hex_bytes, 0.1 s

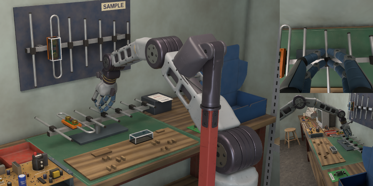R -173 678 1892, -26 91 33, 78 0 62, 3, tips 18 -10 147, 18 9 147, -18 10 147, -18 -9 147. Base. Camera 806, 0 31 95, 100 0 0

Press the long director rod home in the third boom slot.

7EA7F5847800800800F98800800800800800800800800800800800800800800800
